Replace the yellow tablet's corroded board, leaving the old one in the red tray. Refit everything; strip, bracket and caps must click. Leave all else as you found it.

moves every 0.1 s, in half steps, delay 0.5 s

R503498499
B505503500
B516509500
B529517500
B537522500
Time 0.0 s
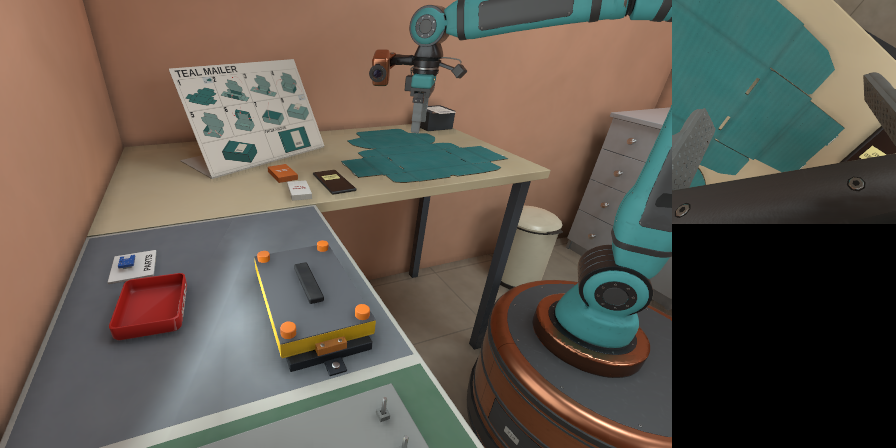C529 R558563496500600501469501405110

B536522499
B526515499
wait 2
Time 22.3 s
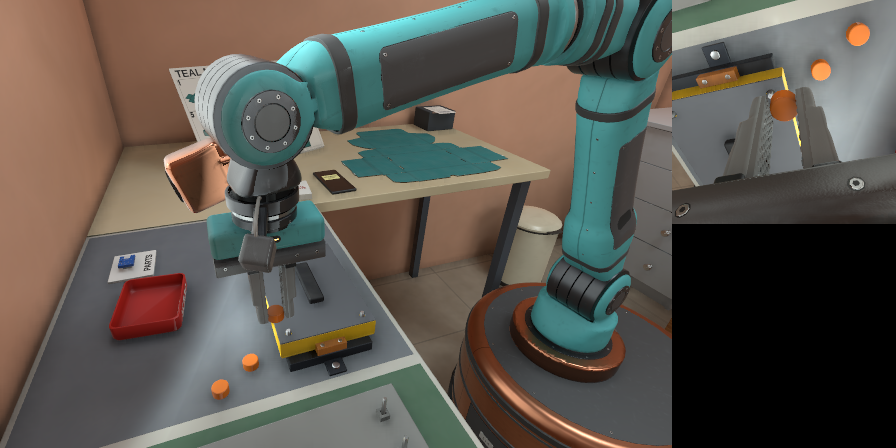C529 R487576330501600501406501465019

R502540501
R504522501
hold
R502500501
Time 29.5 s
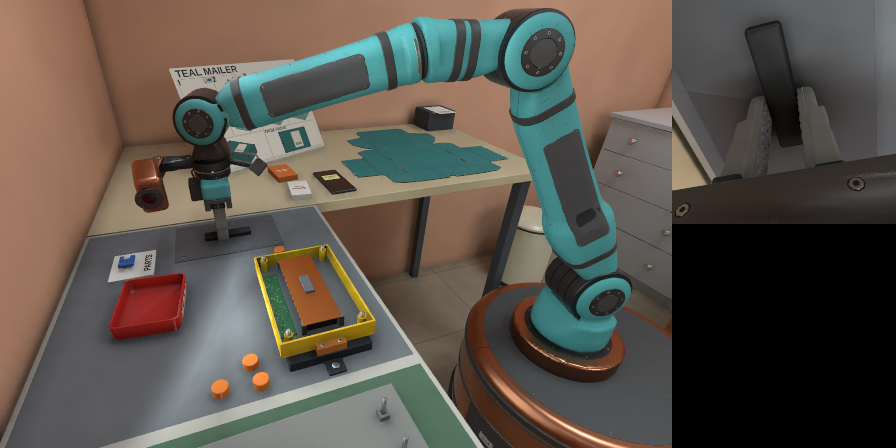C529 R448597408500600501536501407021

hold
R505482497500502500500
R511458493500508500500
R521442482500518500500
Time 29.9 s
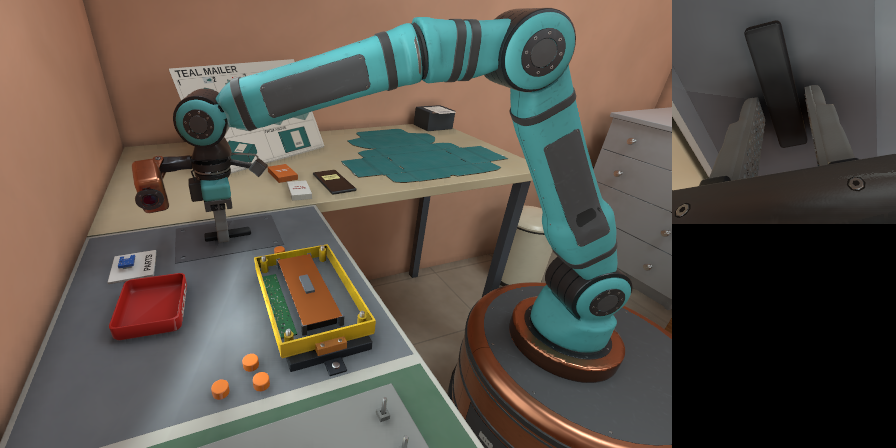C529 R448597408500600501535501407038

R536444468500532500500
R546458456500542500492
R552470450500548500500
R553478448500550500500
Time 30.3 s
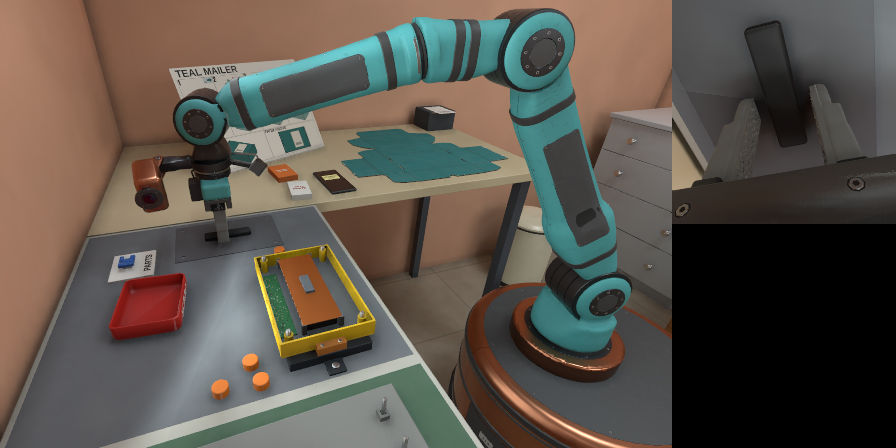C529 R448597408500600500535500406038

R555480449500552500500
R555484449500552500500
R555486449500552500500
R555488449500550500500
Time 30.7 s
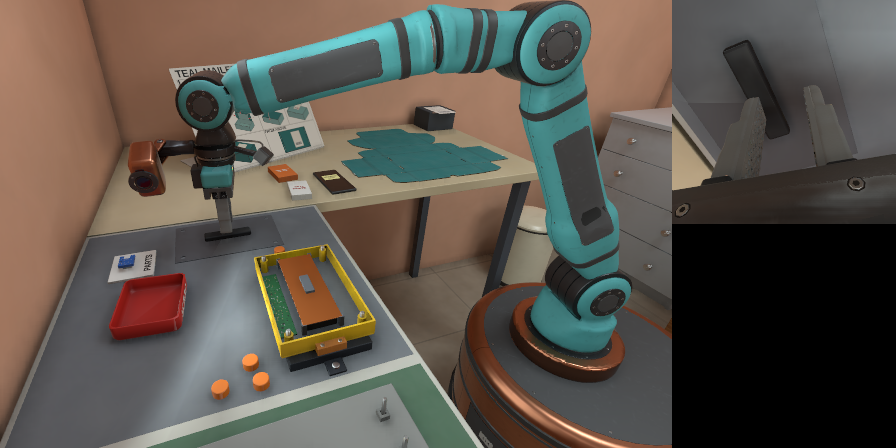C529 R454589403500600500519500402030

R556490447500550500500
R555490449500550500500
R555490449500550500500
R555492449500550500500
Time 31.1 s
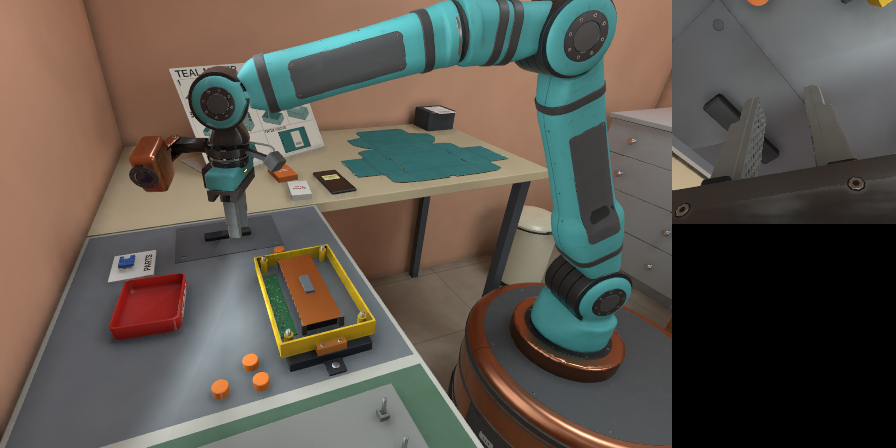C529 R462586395500600500491500400030

R555492449500550500500
R554492446500552500500
R553494448500552500500
R553494448500550500500
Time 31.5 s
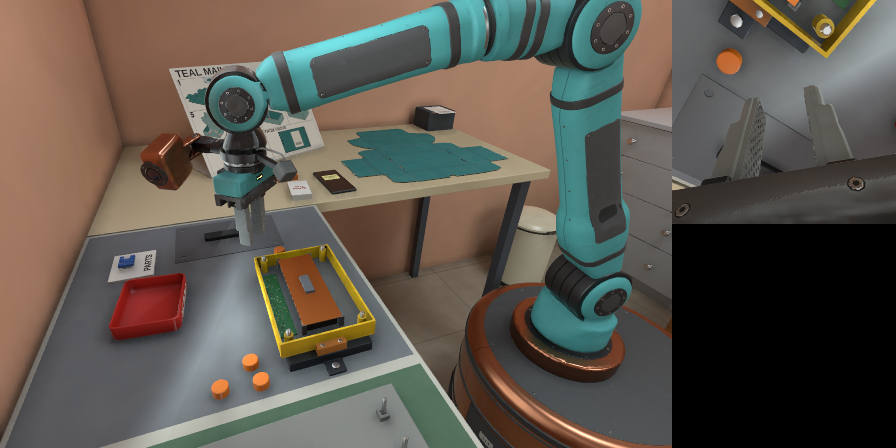C529 R470585387500600500464500407030

R555494449500550500500
R555496449500550500500
R556496447500550500500
R554498451501550498500
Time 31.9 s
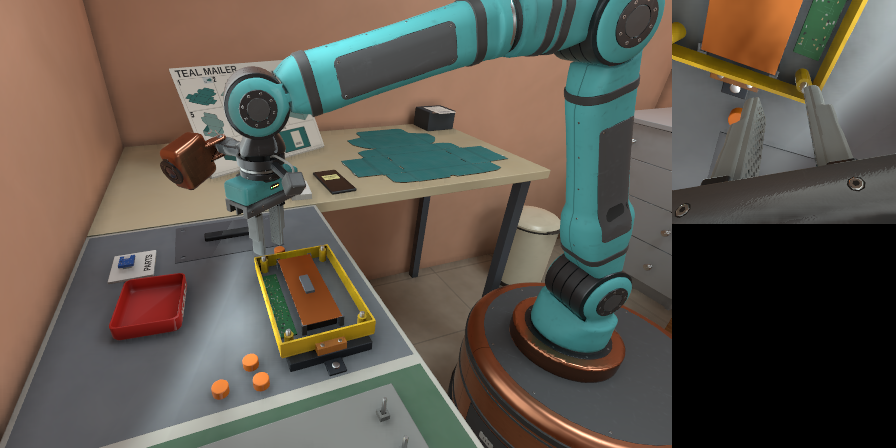C529 R477584380500600500442500418030

R552502452501548498500
R542504463500538500500
R527502475500524500500
hold
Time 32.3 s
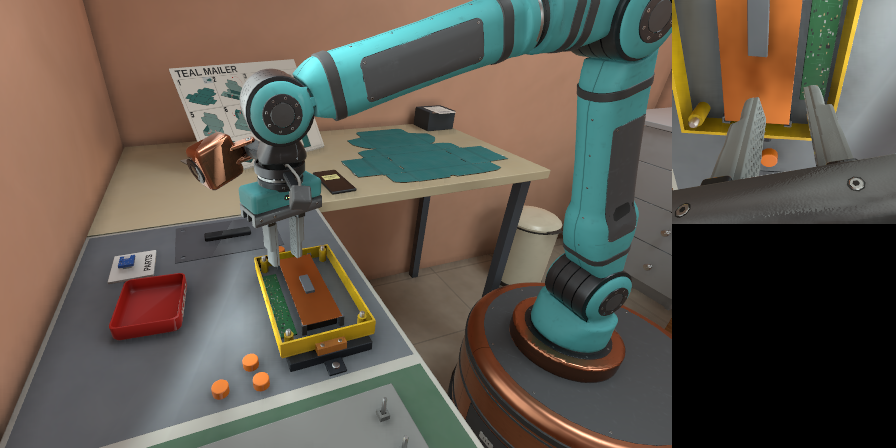C529 R487584370500600500420500440030

hold
hold
hold
R502506501
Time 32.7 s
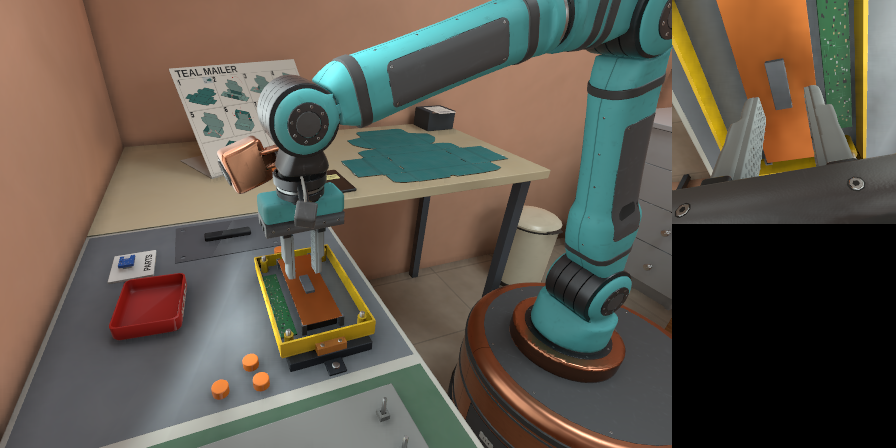C529 R494585363500600500408500460030

R501516503
R501522503
R501522503
hold
R502506501
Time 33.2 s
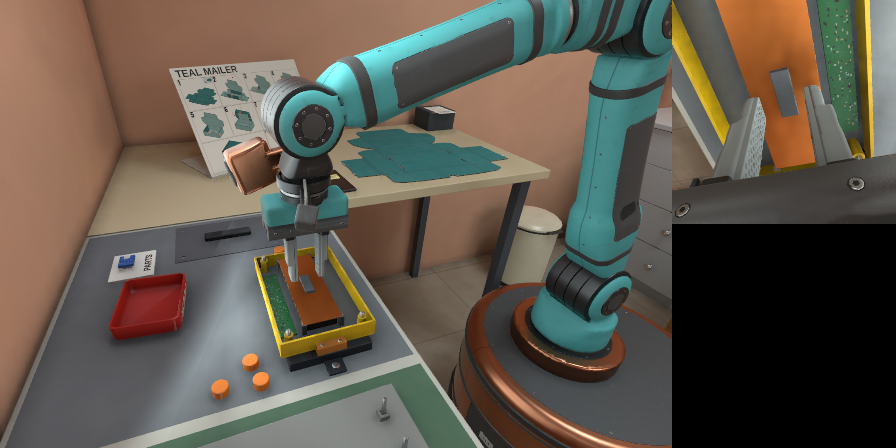C529 R495585362500600500406500465030

R502500501
R502498501500500500470
hold
hold
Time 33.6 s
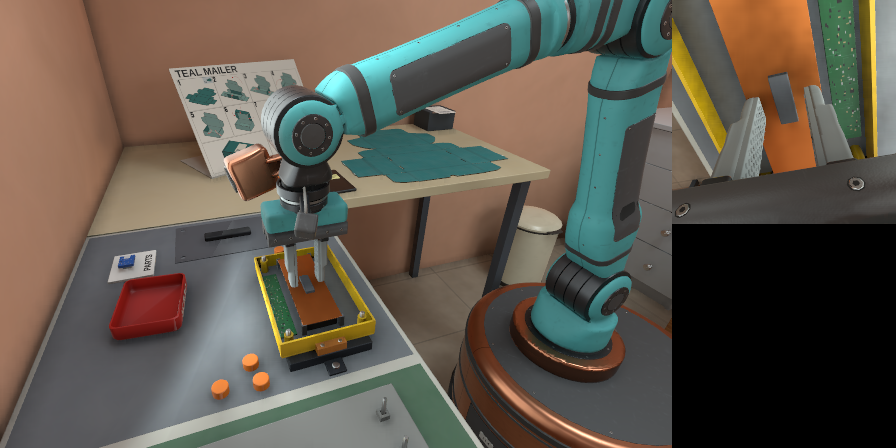C529 R495588362500600500406500465030

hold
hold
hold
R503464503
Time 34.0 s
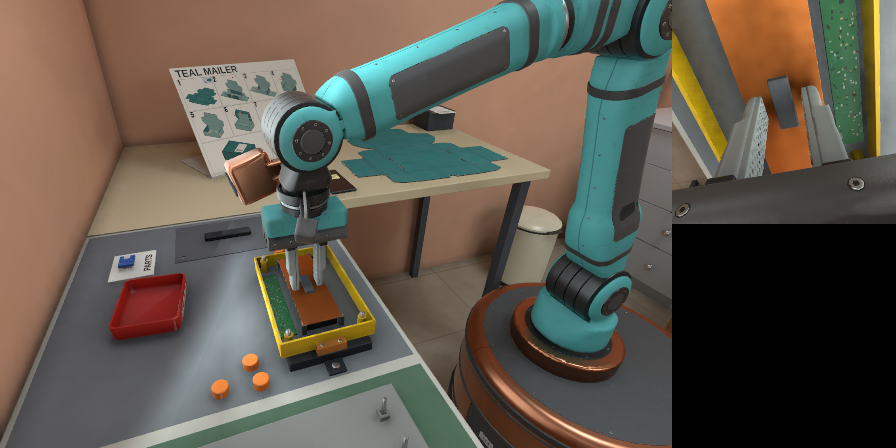C529 R495589362500600500406500465027

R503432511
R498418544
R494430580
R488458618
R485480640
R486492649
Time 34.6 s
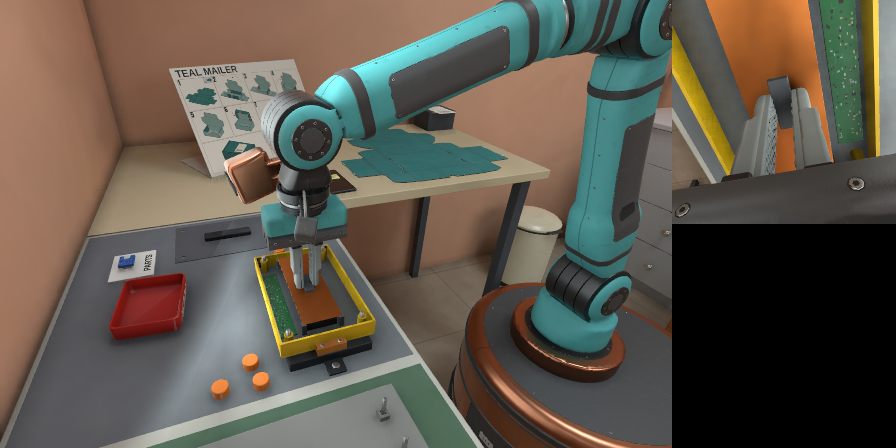C529 R495587362500600500406501465013

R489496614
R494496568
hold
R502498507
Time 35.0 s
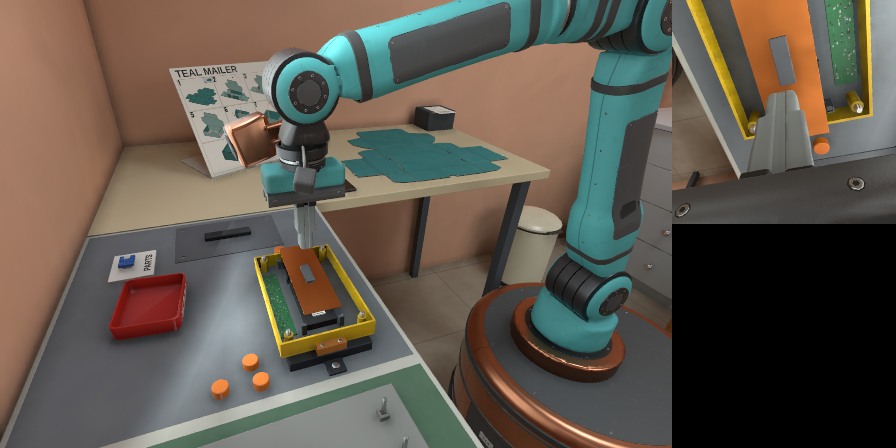C529 R494578372500600500406500465000

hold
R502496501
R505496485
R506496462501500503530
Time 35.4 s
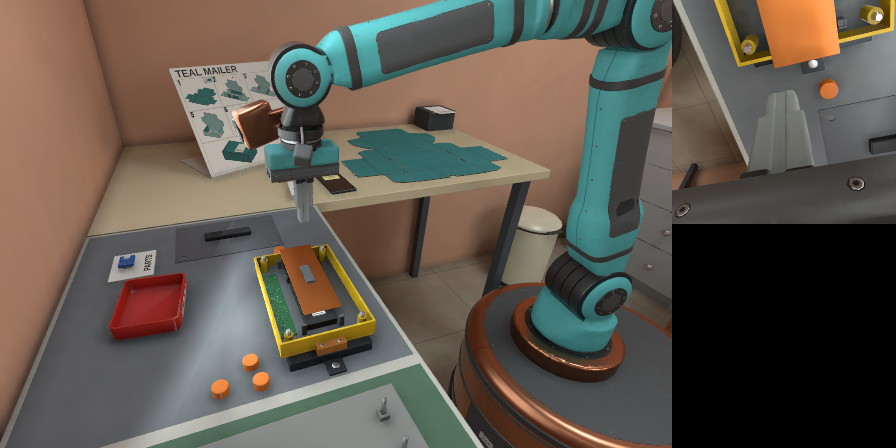C529 R491577391500600500406500465000

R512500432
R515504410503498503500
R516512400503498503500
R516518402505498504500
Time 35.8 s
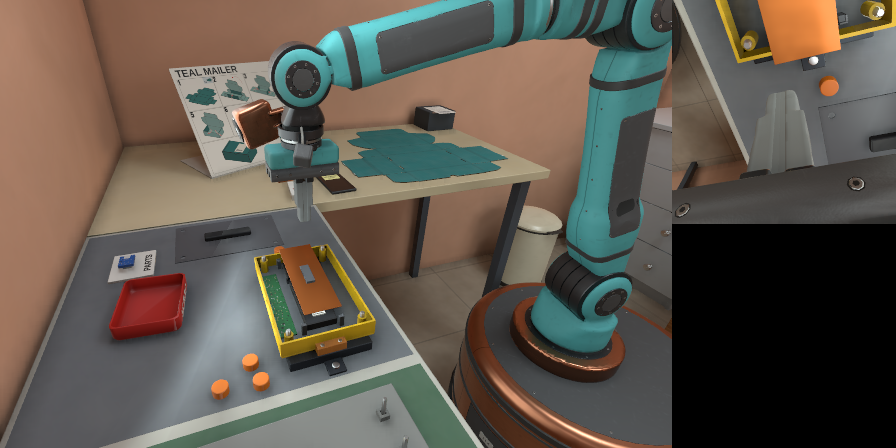C529 R491577392500600500406500465000

R514526420
R511530441503500503500
R508524465
R506514483
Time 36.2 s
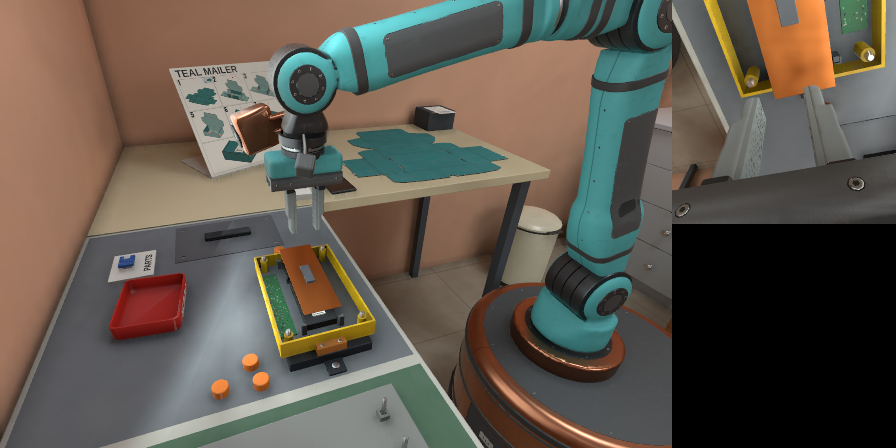C529 R492577383499600501406500465030

hold
R502500501
hold
hold
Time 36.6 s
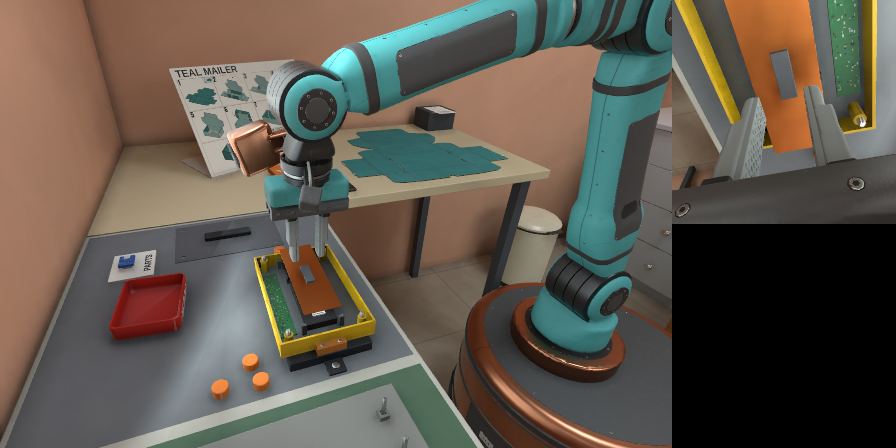C529 R494582369497600504407499464030

R501508503
R499520502
R499526502
R499524502
R502516501
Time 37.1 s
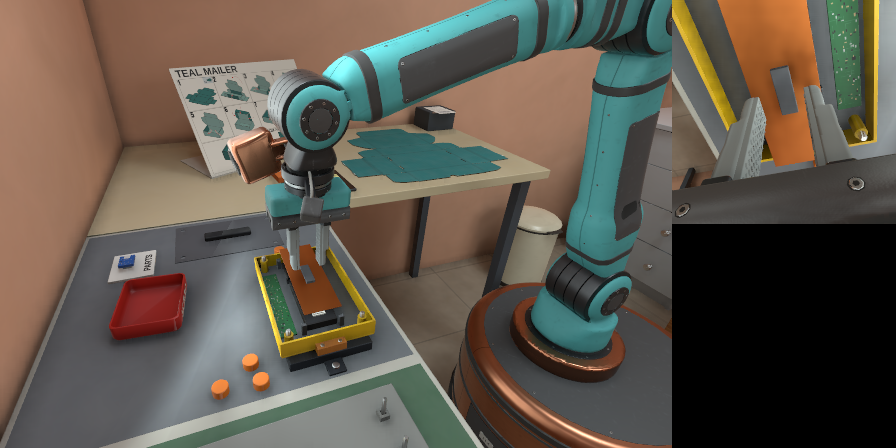C529 R495583367497600504407499464030

hold
hold
hold
R501498503502500501470
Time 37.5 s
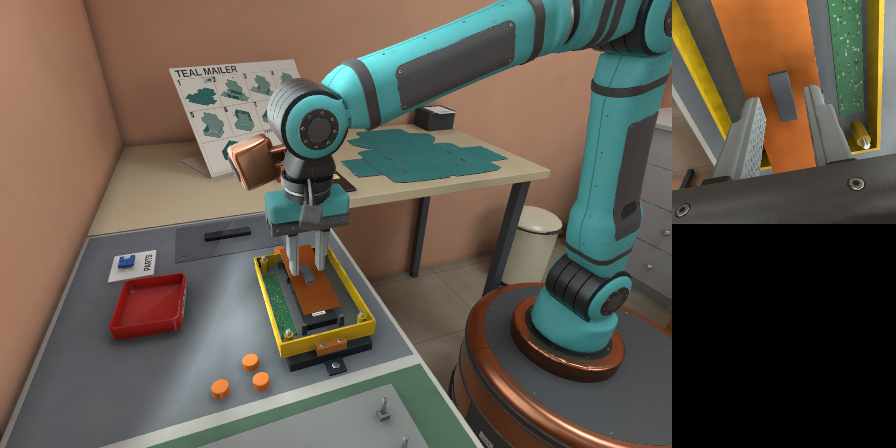C529 R494586367497600504407499464030

hold
hold
hold
hold
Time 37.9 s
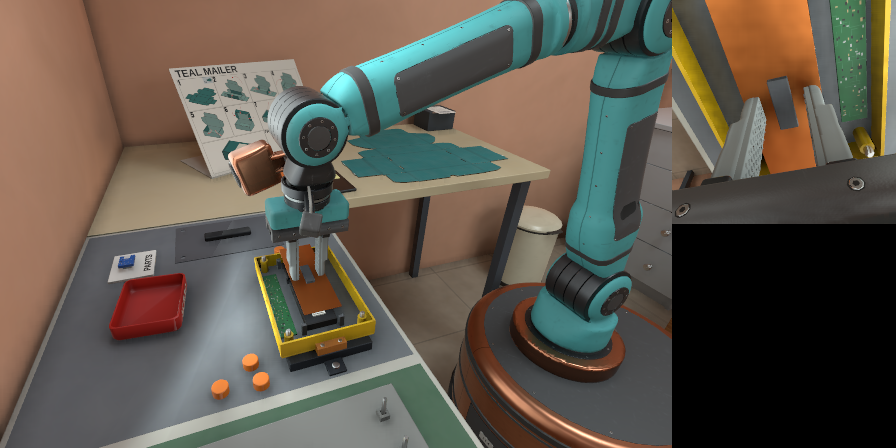C529 R494588367497600504407499464030

hold
R502492501
R504486501498500499500
R504480499495500496500
R505478497489500494500
R503482499
R503488499
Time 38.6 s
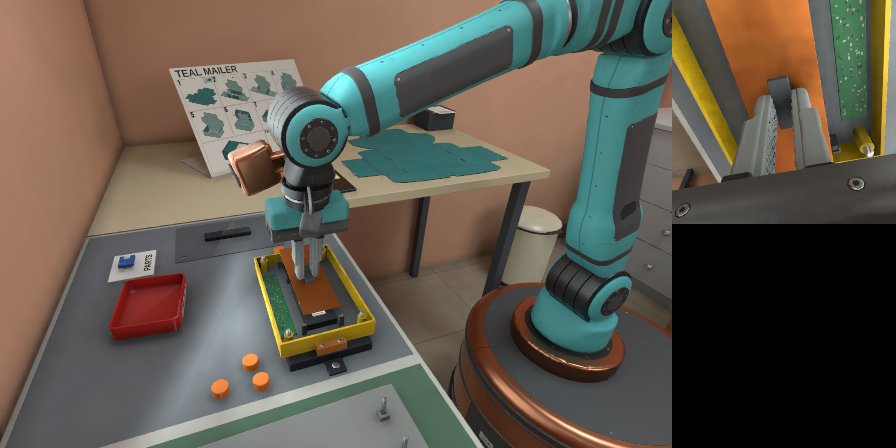C529 R494588367497600505407499464013

hold
hold
hold
hold
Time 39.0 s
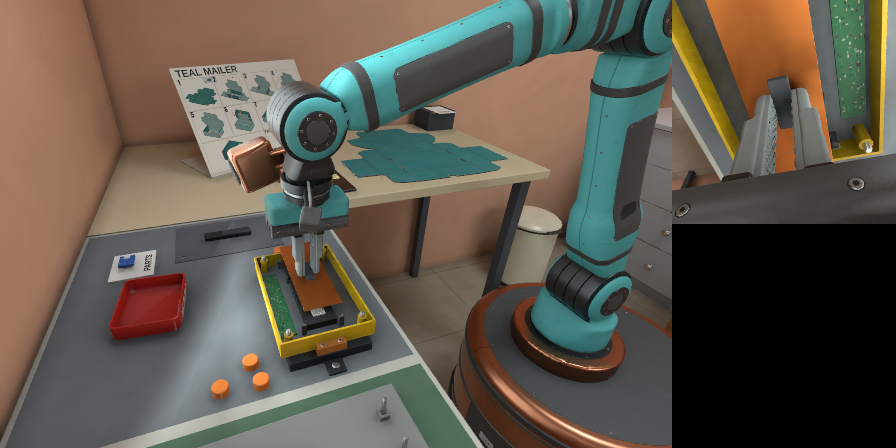C529 R495586367498600503407500464013

R502484507
R501470517
R496456549
R492450582
R487456614
R486462630
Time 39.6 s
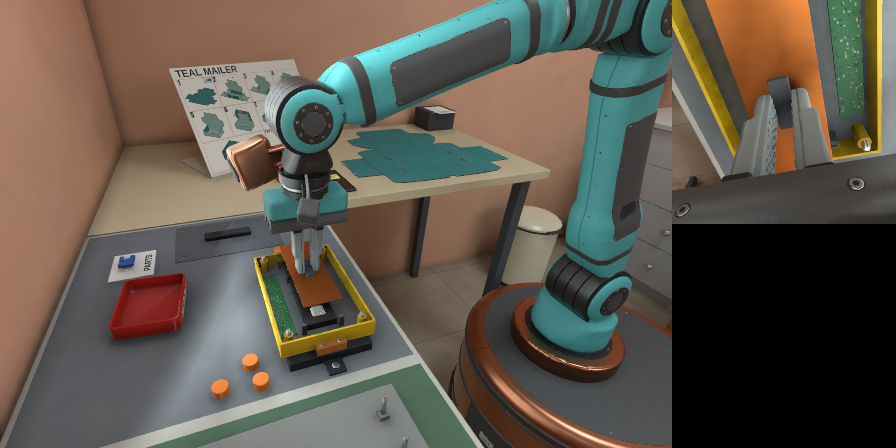C529 R495585367500600500407500464013

R486472639
R485482640
R486500637
R487522626
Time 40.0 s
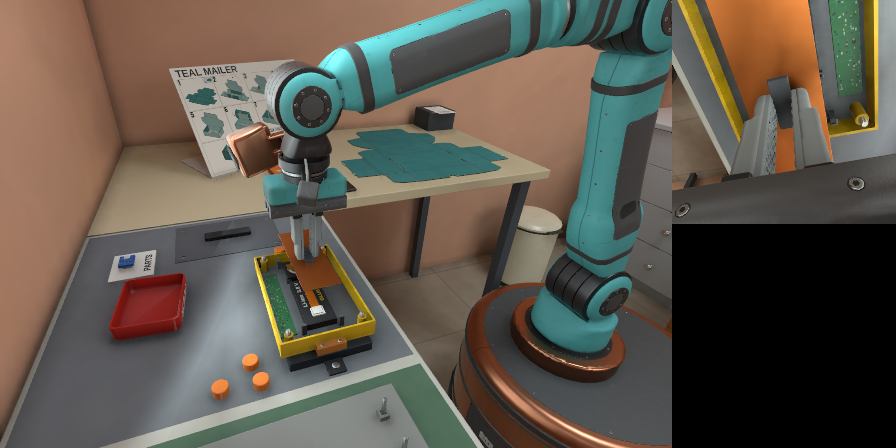C529 R494581372500600500407500464013

R491558596
R495588566
R497600535
R501594517
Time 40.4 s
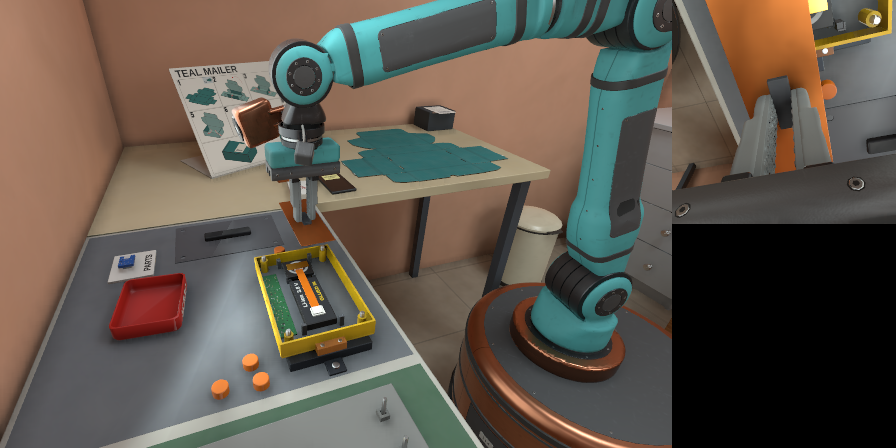C529 R491576393500600500407500464013

R502570507
R503548503
R504524501
R502510501
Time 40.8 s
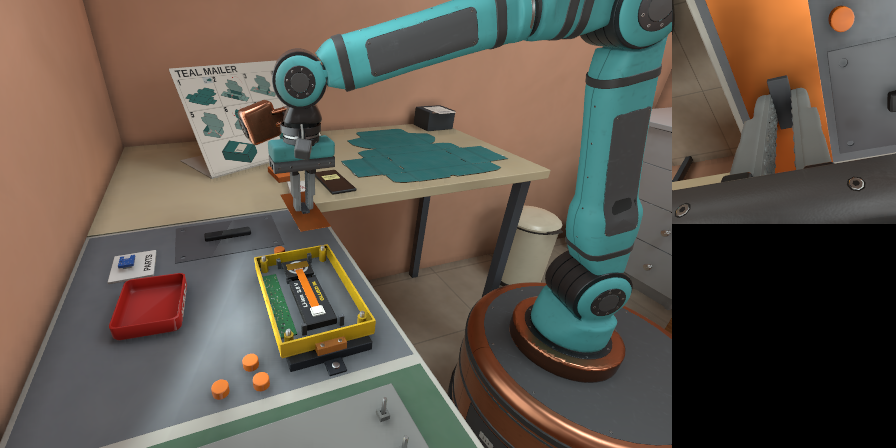C529 R489583410500600500407500464013

hold
hold
hold
R502498501500500500517
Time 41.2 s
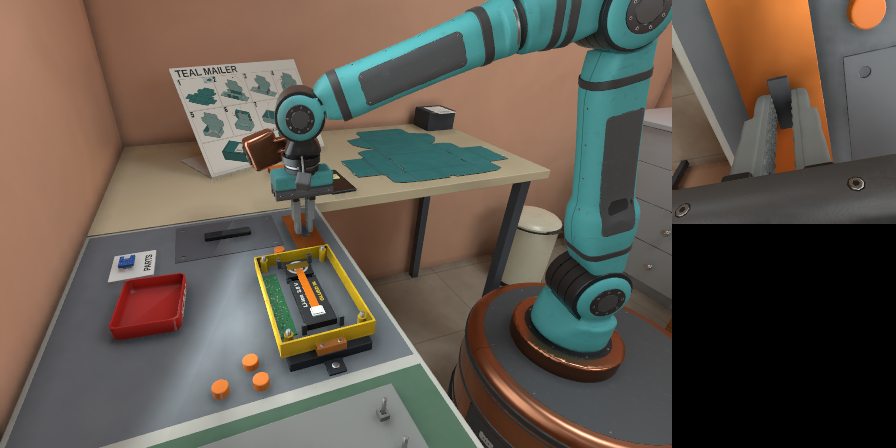C529 R489596412500600500407500464013

hold
hold
hold
R502492501
R503466491
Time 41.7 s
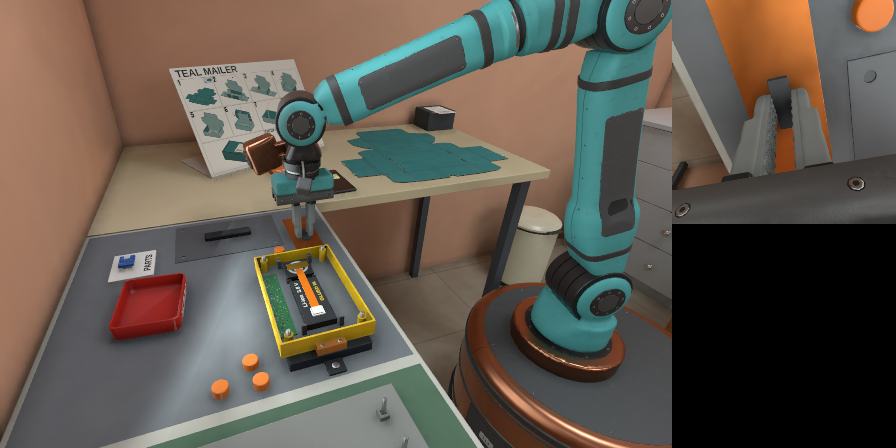C529 R489597412500600500407500464013

R502434475
R504410444
R504406413500500500518
R503424383
R503446364
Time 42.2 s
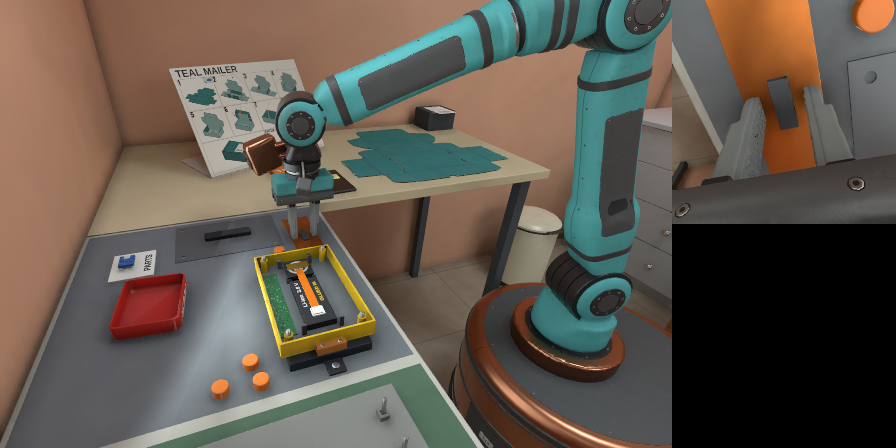C529 R489598412500600500407500464030

R504472354
R505496358
R506528394
R504552436
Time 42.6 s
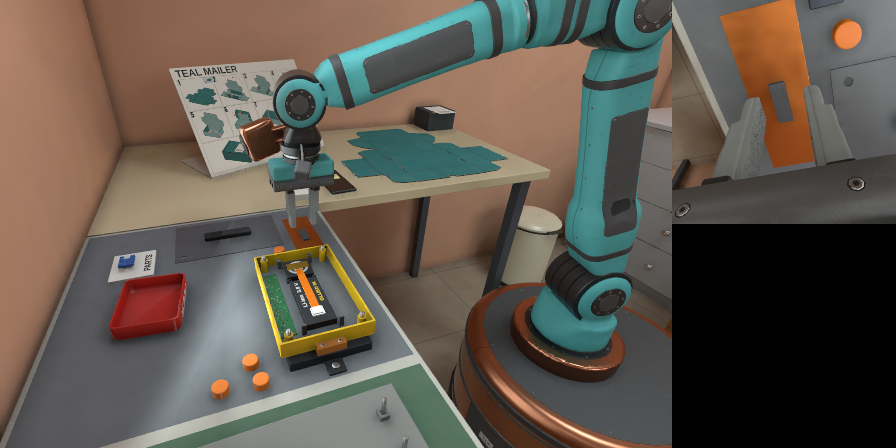C529 R489587405500600500407500464038

R504558474
R503548492
R503528499
hold
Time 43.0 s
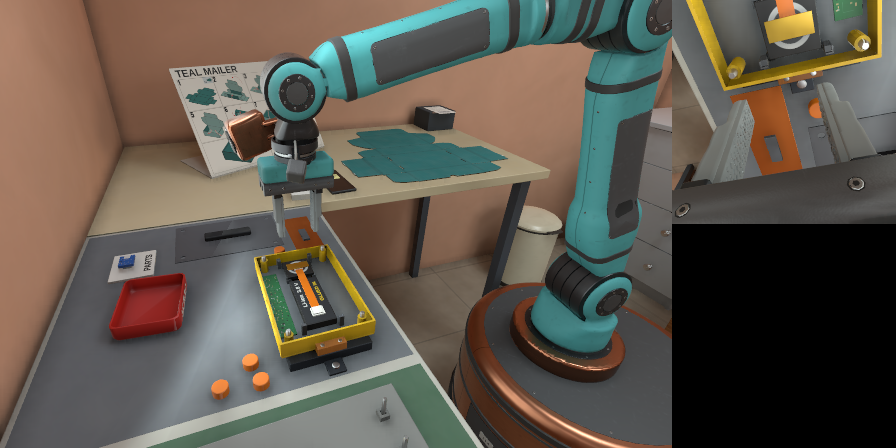C529 R489580383500600501407500464048

hold
hold
R501496503500500500460
R501496503500500500460
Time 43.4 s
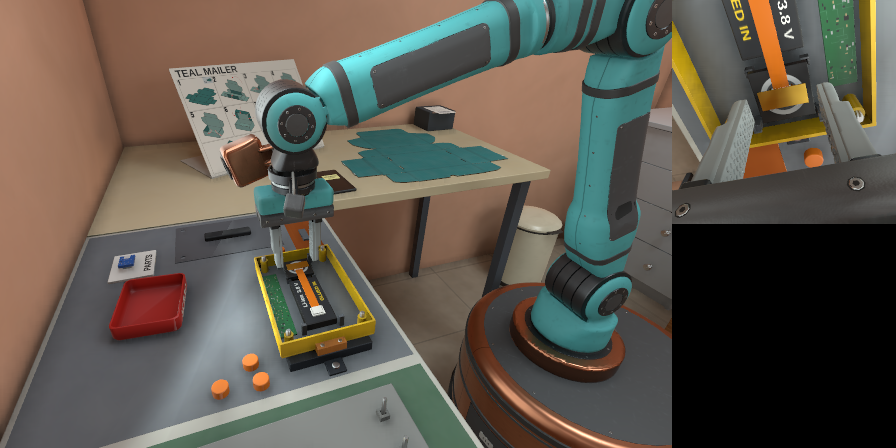C529 R490589375500600501407500464048

R501496503500500500460
hold
hold
hold
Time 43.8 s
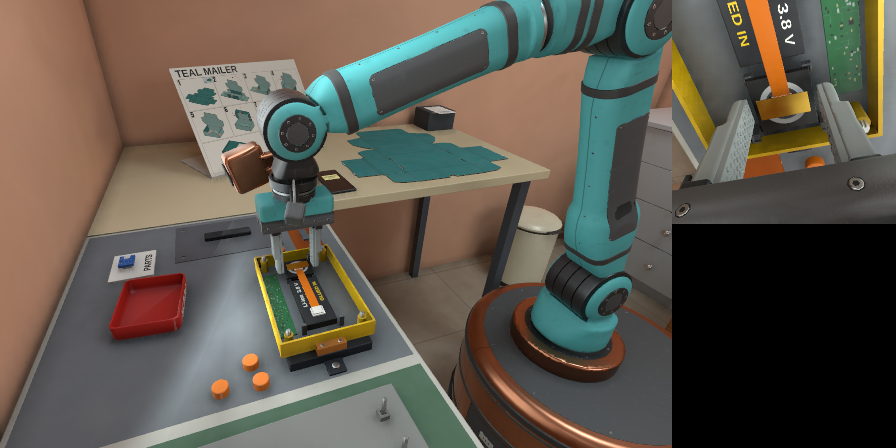C529 R490591375500600500407500464048

R502464501
R493436502
R455434508
R413460515
R375496522
R360520523
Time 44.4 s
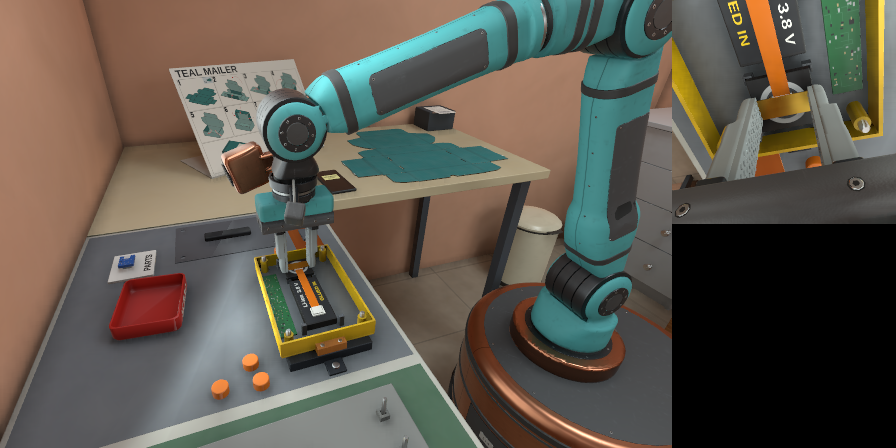C529 R490591375500600500407500464035

R363536524
R372548523
R396560520
R421564516
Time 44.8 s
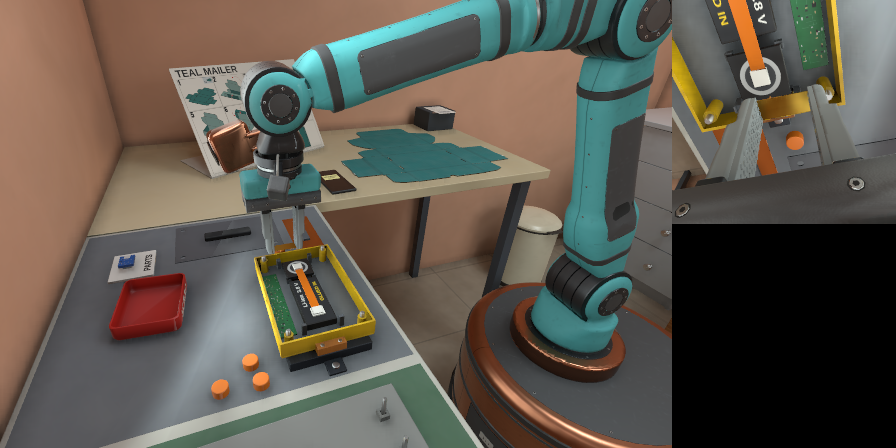C529 R482582376500600500407500464035

R454556510
R477542505
R493524502
hold
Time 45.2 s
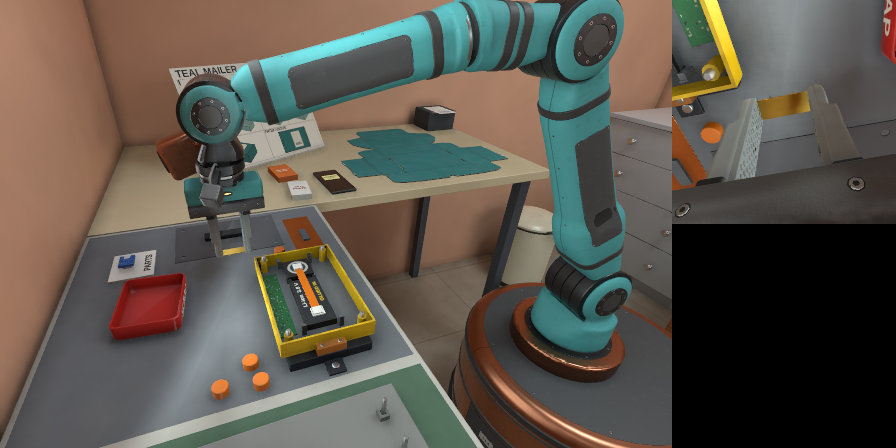C529 R460588380501600500407501464035

hold
hold
R502498501500500500513
hold
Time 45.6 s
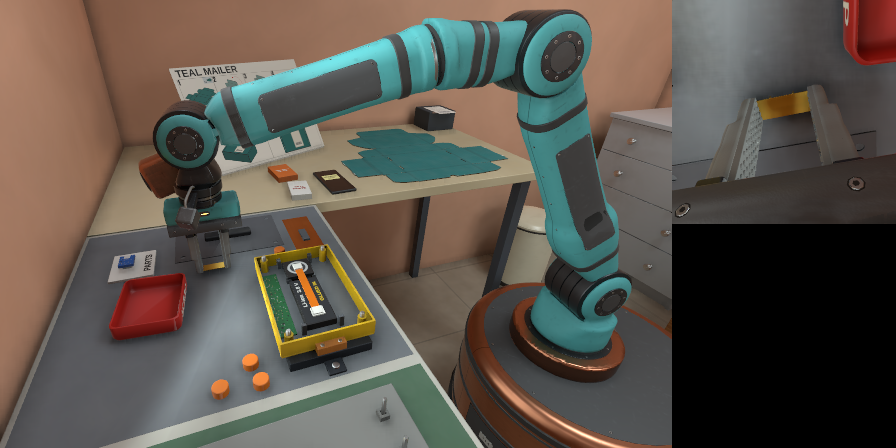C529 R452597381500600500407500464035

hold
hold
R504490501
R504476501
R520454498
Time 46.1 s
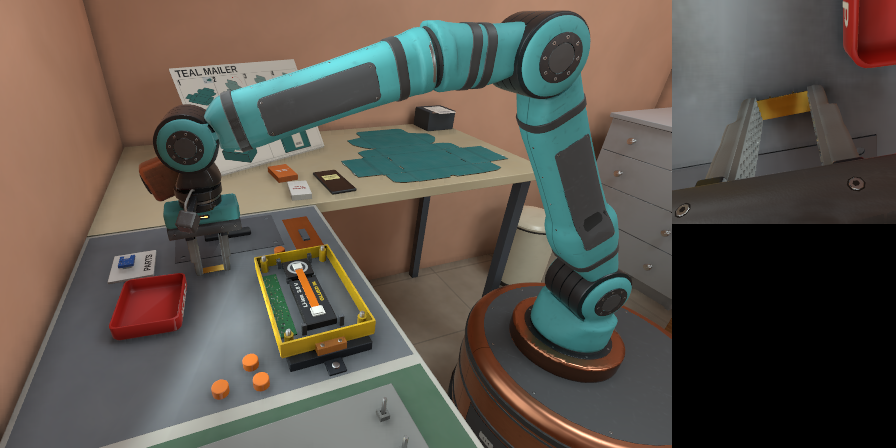C529 R452598381500600500407500464041

R542434495
R573426489500500500480
R602432485
R620446481
R631460480
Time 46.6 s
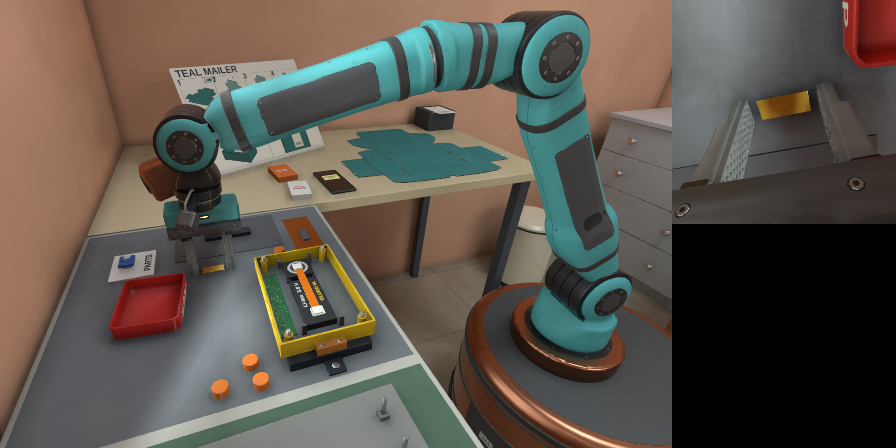C529 R452597381500600501407500464048

R633474479
R633484479
R611504484
R570528492
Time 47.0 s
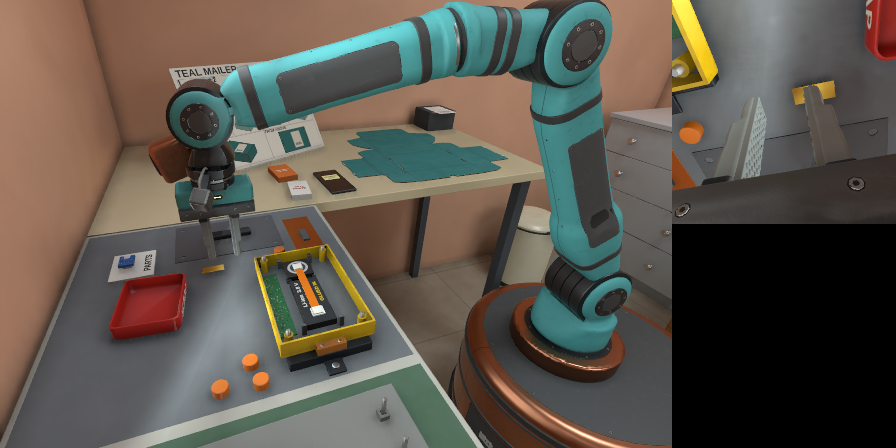C529 R458589380500600501407500464030

R535546497
R511546499
R504532501
hold
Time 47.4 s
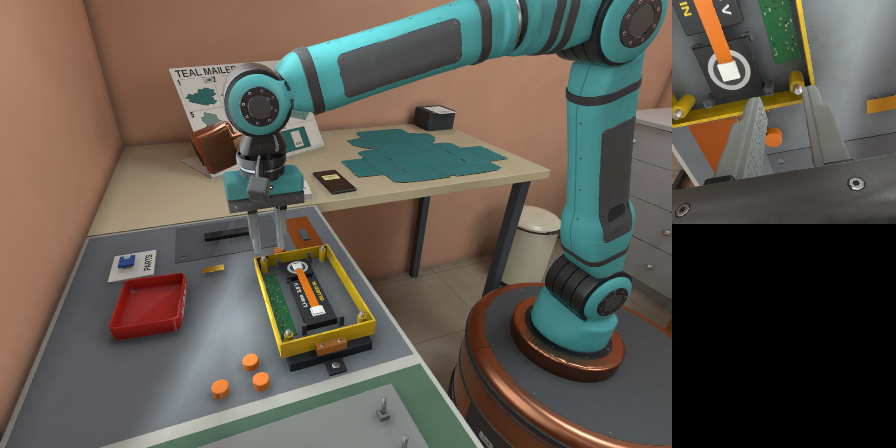C529 R481583376500600501407500464028

hold
hold
R502496501499500502472
hold
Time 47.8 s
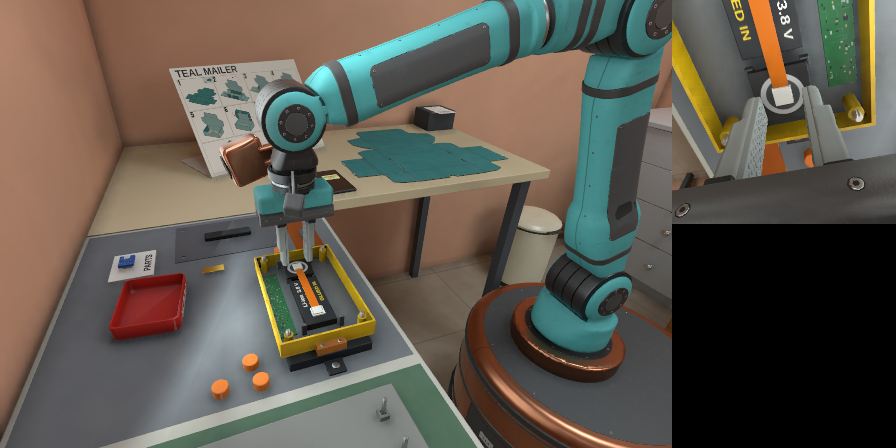C529 R490588375500600501407500464028

hold
hold
hold
hold
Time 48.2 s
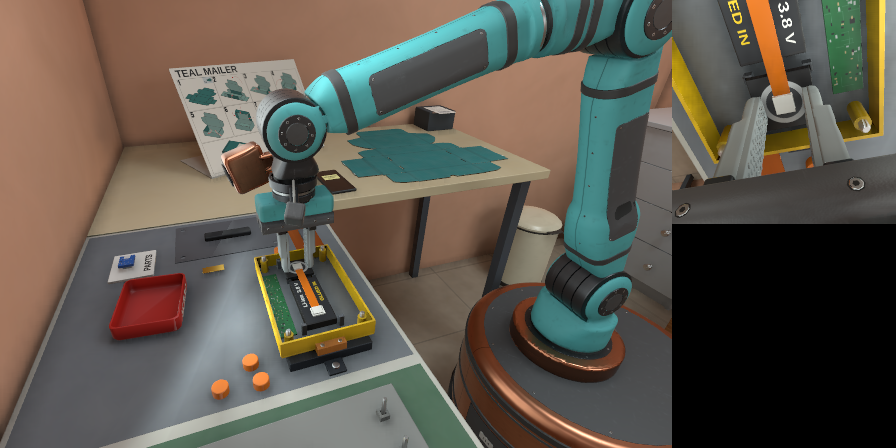C529 R490591375500600501407500464028

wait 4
R503482499
R497464501
R480442510
R453432520
R423438534
R399452542
R389478547
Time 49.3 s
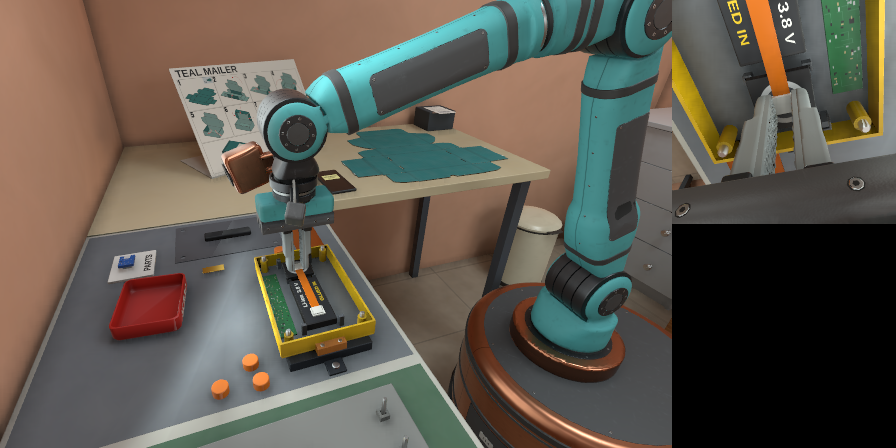C529 R490591375500600501407500464013

R392504546
R419546534500500500500
R450580523
R477594511
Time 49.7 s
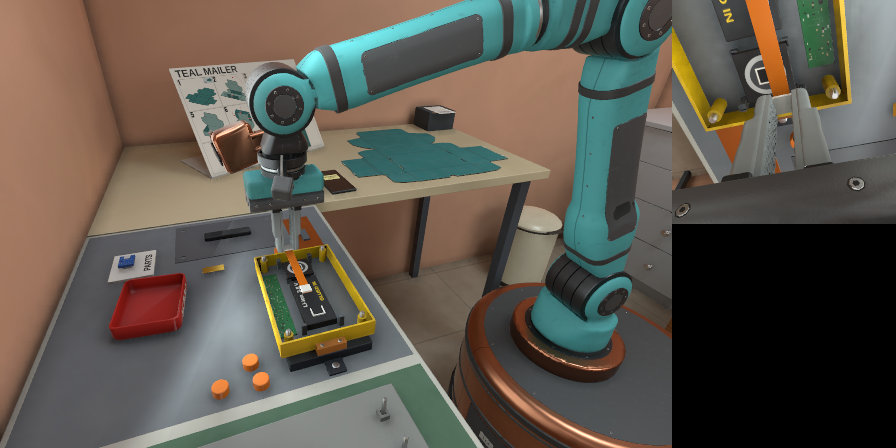C529 R486583377499600500407500464013

R492586506
R499564504
R501544503
hold
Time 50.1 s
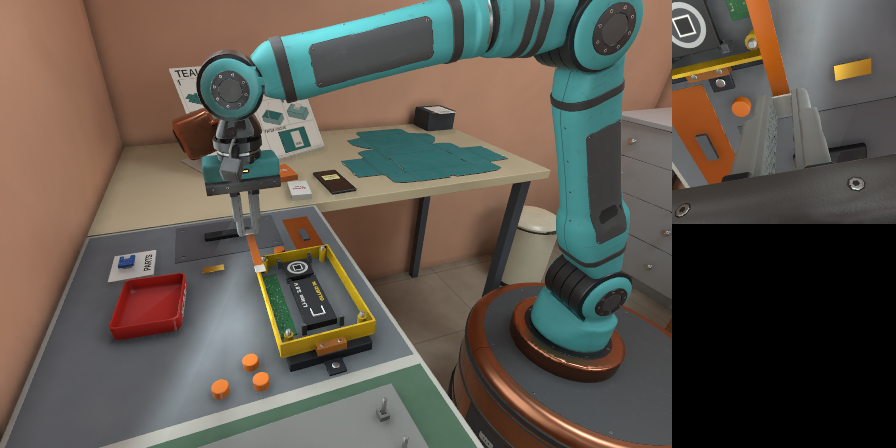C529 R467580384500600500407500464013

hold
R502500501
hold
hold
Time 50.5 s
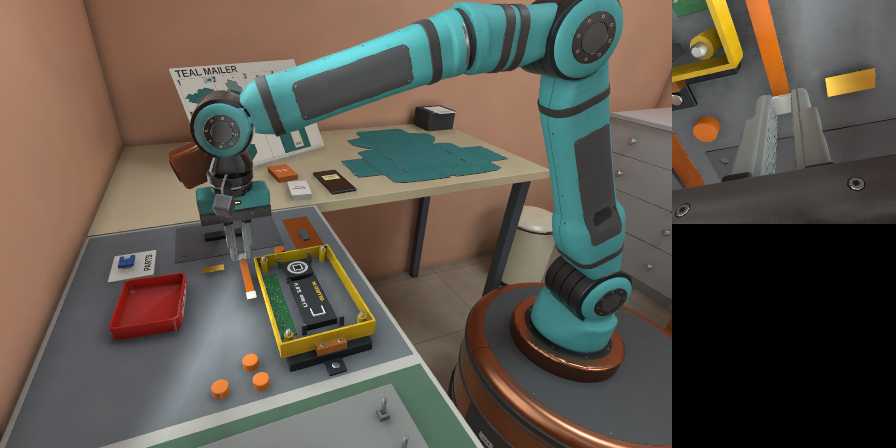C529 R464595385500600500407500464013

R502498501500500500515
hold
hold
hold
hold
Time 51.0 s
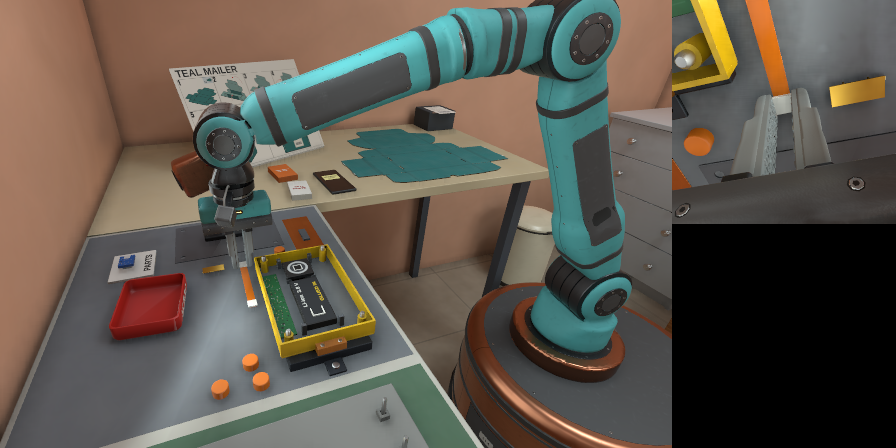C529 R464598385500600500407500464013

hold
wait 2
R504478501
R509448499
R519412494
